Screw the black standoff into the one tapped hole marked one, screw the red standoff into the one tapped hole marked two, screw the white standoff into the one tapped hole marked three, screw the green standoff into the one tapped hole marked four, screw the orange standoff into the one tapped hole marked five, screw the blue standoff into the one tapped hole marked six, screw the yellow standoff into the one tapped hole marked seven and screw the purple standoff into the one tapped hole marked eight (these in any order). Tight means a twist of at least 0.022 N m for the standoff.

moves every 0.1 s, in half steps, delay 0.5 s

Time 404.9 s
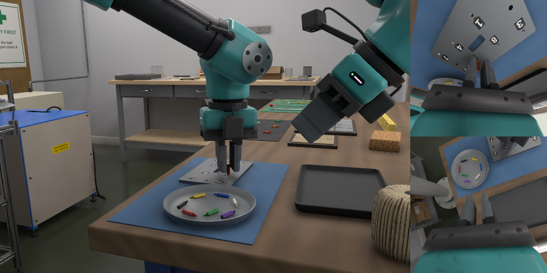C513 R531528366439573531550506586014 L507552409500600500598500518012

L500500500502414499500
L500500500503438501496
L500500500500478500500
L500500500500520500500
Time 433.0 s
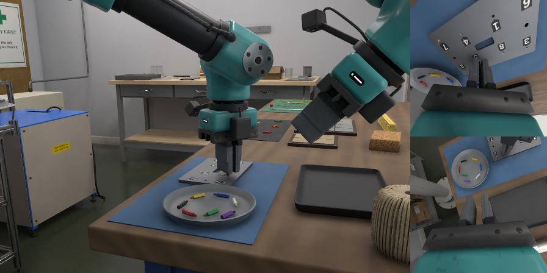C513 R531528366439573531550506586014 L507553409500600500586500551005

L500500500500606500500
L502500499500606500500
L502500499500602500500
L500500500498604501500
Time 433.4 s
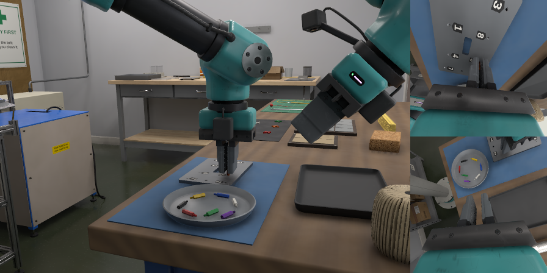C513 R531528366439573531550506586014 L507553409500600500593500464005

L500500500497606499500
L500500500499606498500
L500500500500606500500
L500500500500604500500
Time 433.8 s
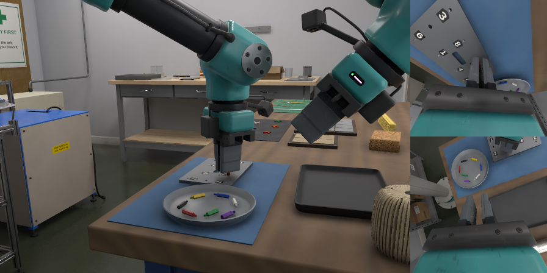C513 R531528366439573531550506586014 L507553409500600500540500408005

L500500500500604500500
L500500500500604500500
L500500500500604500500
L499500498500604500500
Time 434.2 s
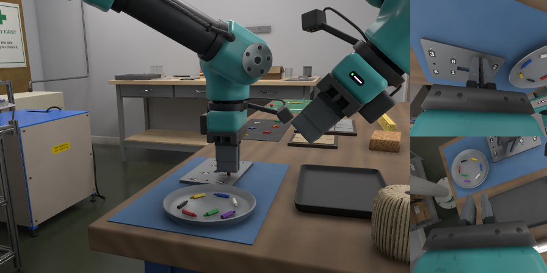C513 R531528366439573531550506586014 L507553409500600500462500407005

L499500498500604500500
L500500500498604501500
L500500500498604501500
L500500500499592498500
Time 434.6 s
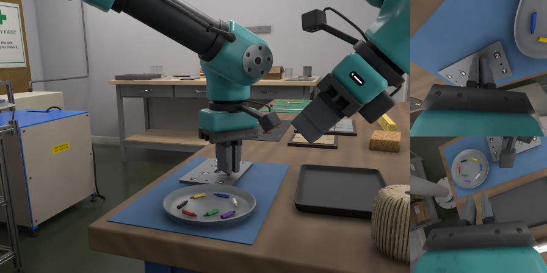C513 R531528366439573531550506586014 L507553409500600500407500462005

L498500501499570498500
L498500501500544500500
L501500502500520500500
hold
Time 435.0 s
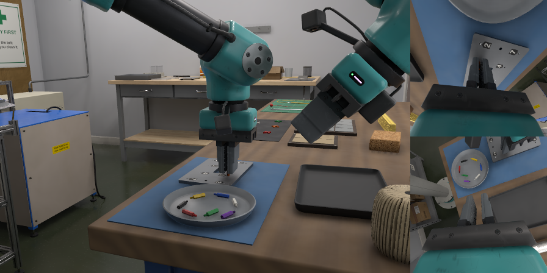C513 R531528366439573531550506586014 L507553409500600500409500540005

L500500500
hold
hold
L500500500501480502510
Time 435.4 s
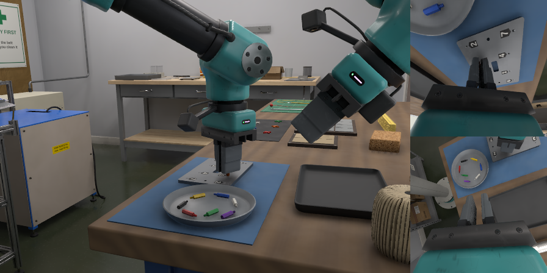C513 R531528366439573531550506586014 L507553409500600500442500581005

L500500500501456502508
L500500500500430500500
L500500500500408500500
L500500500500398500500
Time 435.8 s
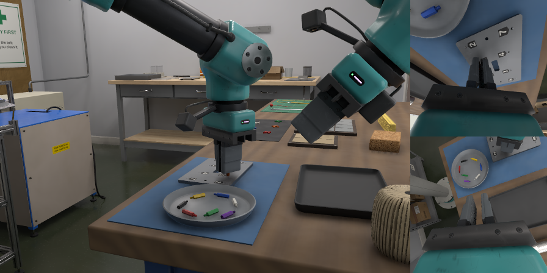C513 R531528366439573531550506586014 L507553409500600500444500583005

L500500500500394500500
L500500500500396500500
L500500500501394502500
L500500500501396502500
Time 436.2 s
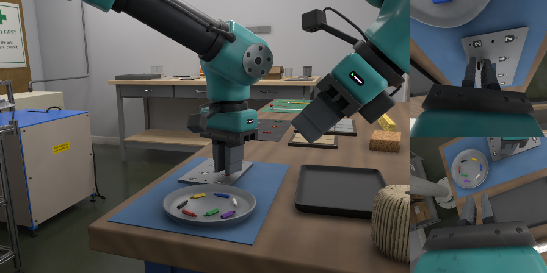C513 R531528366439573531550506586014 L507553409500600500427500568015

L500500500500394500500
L500500500500394500500
L500500500501394502500
L500500500501394502500
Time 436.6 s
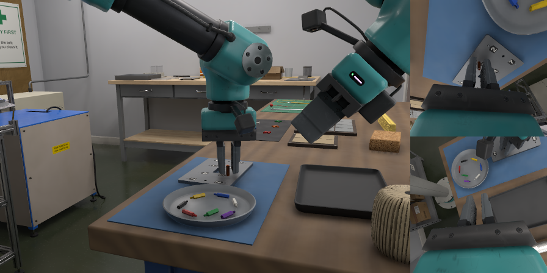C513 R531528366439573531550506586014 L507553409500600500401500487013

L500500500500394500500
L500500500500396500500
L500500500500396500500
L500500500501396502500
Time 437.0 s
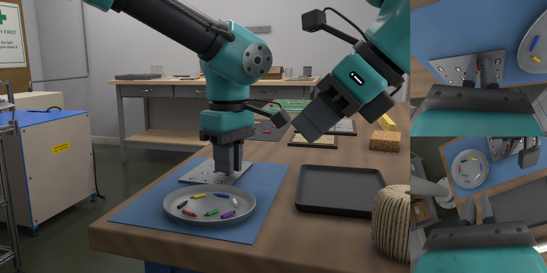C513 R531528366439573531550506586014 L507553409500600500439500421013

L500500500501394502500
L500500500502396499500
L500500500502396499500
L500500500500394500500
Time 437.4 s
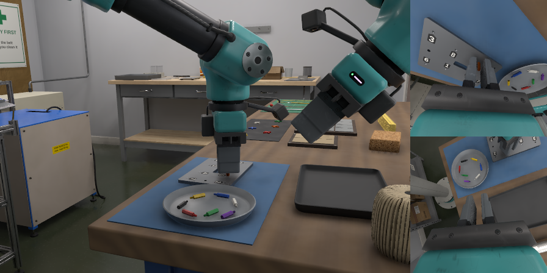C513 R531528366439573531550506586014 L507553409500600499515499401013

L500500500500396500500
L500500500500396500500
L500500500500394500500
L500500500500396500500
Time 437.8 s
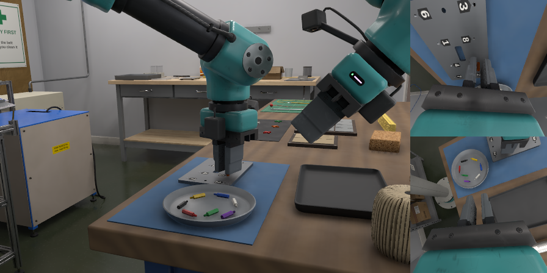C513 R531528366439573531550506586014 L507553409500600500581500441013

L500500500500396500500
L500500500500394500500
L500500500501394502500
L500500500501396502500
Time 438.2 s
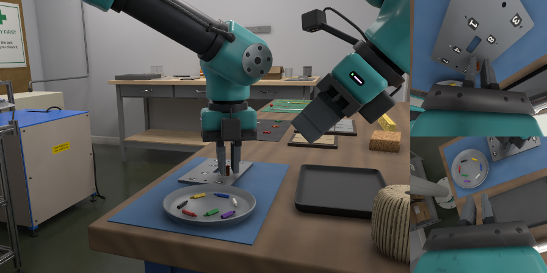C513 R531528366439573531550506586014 L507553409500600500598500518013

L500500500500412500500
L500500500500436500496
L500500500500478500500
L500500500500522500497
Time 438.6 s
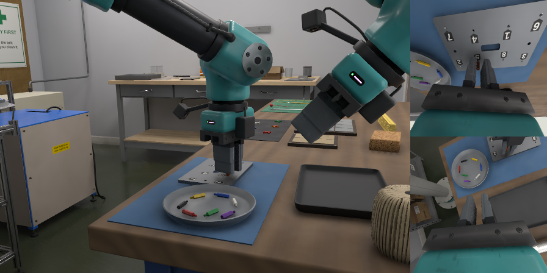C513 R531528366439573531550506586014 L507553409500600500557500583013

L500500500500560500500
L500500500500588500497
L500500500499600498500
L501500502499606498500
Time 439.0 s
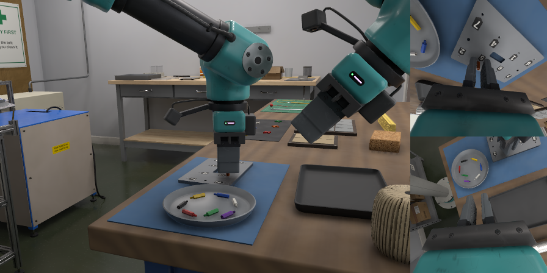C513 R531528366439573531550506586014 L507553409500600500495500600009

L501500502500606500504
L500500500500604500500
L500500500500604500500
L500500500500606500500
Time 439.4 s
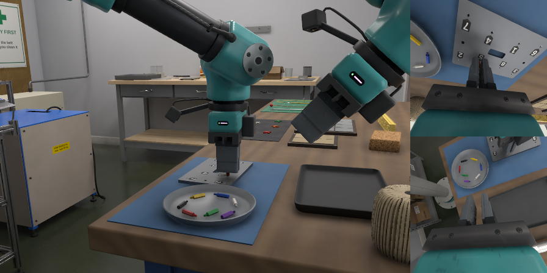C513 R531528366439573531550506586014 L507553409500600500533500594005

L500500500499604498500
L500500500499606498500
L500500500500604500500
L500500500500604500500
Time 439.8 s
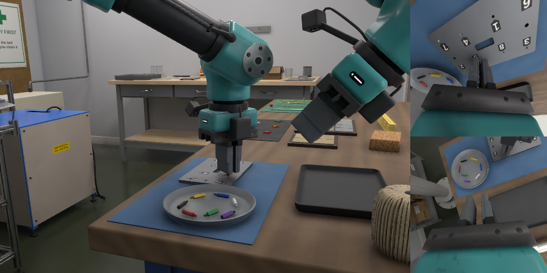C513 R531528366439573531550506586014 L507553409500600500590500543004

L500500500500606500500
L500500500500606500500
L500500500500604500500
L500500500498606501500
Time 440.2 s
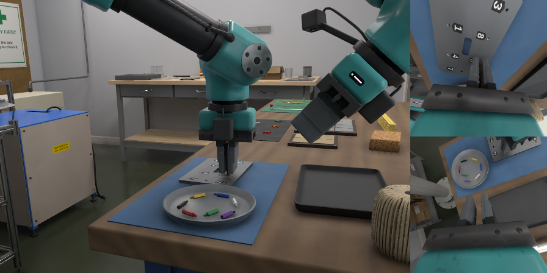C513 R531528366439573531550506586014 L507553409501600500594499465004

L500500500498606501500
L500500500500604500500
L500500500499604498500
L500500500499604498500
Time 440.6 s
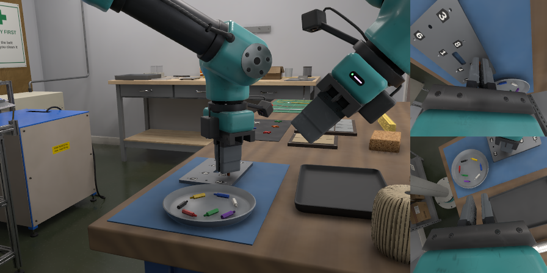C513 R531528366439573531550506586014 L507553409500600500540500408004

L500500500500606500500
L500500500500606500500
L500500500500604500500
L500500500500606500500
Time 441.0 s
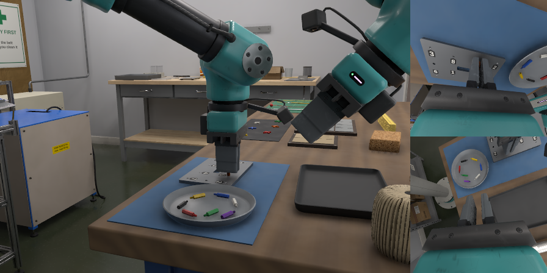C513 R531528366439573531550506586014 L507553409500600500462500407004

L500500500500604500500
L500500500500606500500
L500500500500604500500
L500500500498594501500
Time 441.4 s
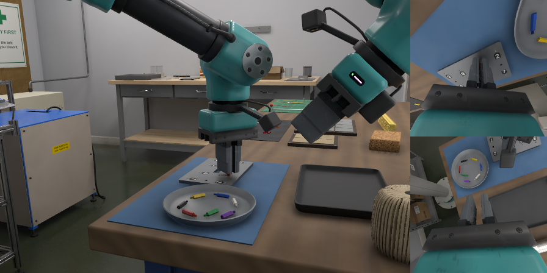C513 R531528366439573531550506586014 L507553409500600500412500453004

L500500500498570501500
L500500500499544498500
L500500500499520498500
hold
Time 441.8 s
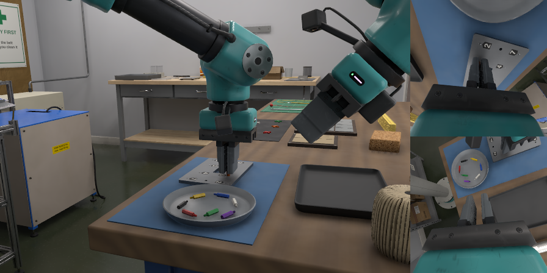C513 R531528366439573531550506586014 L507553409500600500408500540004

hold
L500500500502482499510
L500500500501460502508
L500500500501432502500
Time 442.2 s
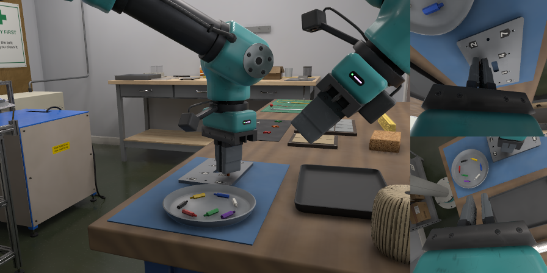C513 R531528366439573531550506586014 L507553409500600500442500582004

L500500500500408500500
L500500500500396500500
L500500500500394500500
L500500500500396500500
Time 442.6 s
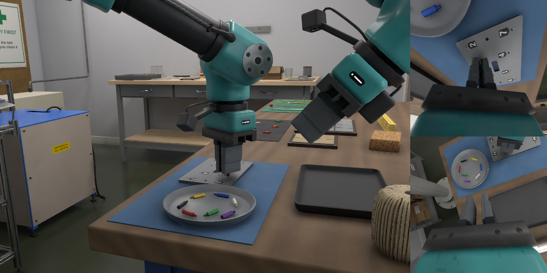C513 R531528366439573531550506586014 L507553409500600500440500580010

L500500500501396502500
L500500500501396502500
L500500500500396500500
L500500500500396500500
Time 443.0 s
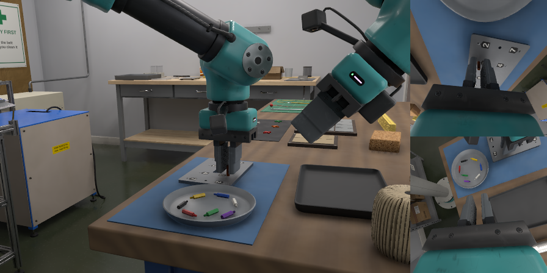C513 R531528366439573531550506586014 L507553409500600500407500538012

L500500500501396502500
L500500500501396502500
L500500500500394500500
L500500500500396500500
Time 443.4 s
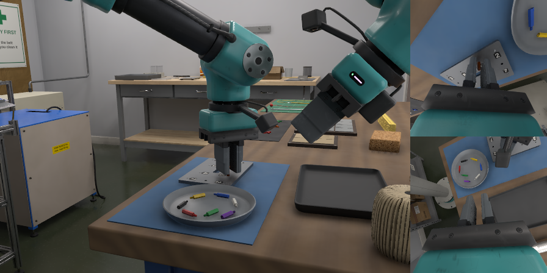C513 R531528366439573531550506586014 L507553409500600500413500451012

L500500500501394502500
L500500500501396502500
L500500500502396499500
L500500500502396499500
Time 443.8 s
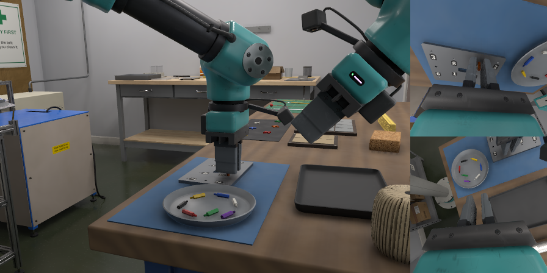C513 R531528366439573531550506586014 L507553409500600500474500403012

L500500500500394500500
L500500500500394500500
L498500501500396500500
L500500500500396500500
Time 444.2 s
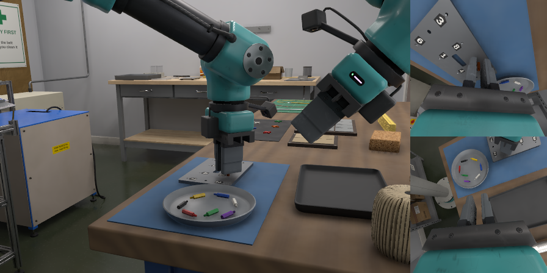C513 R531528366439573531550506586014 L507553409500600500551500414012

L500500500500396500500
L500500500500394500500
L500500500500394500500
L500500500500396500500
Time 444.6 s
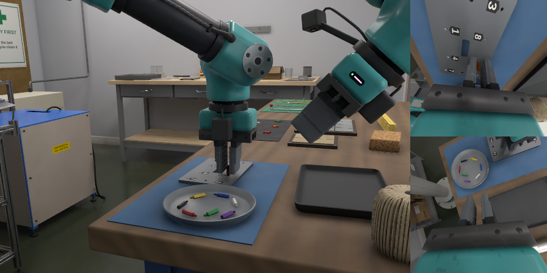C513 R531528366439573531550506586014 L507553409500600500597500476012

L500500500500418500500
L500500500500444500500
L500500500501470502500
hold
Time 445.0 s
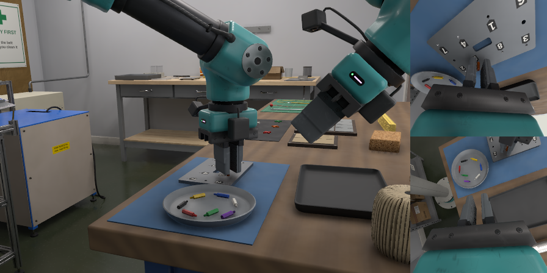C513 R531528366439573531550506586014 L507553409500600500590500544012

L500500500500498500500
L500500500499500498496
hold
L500500500500500500497
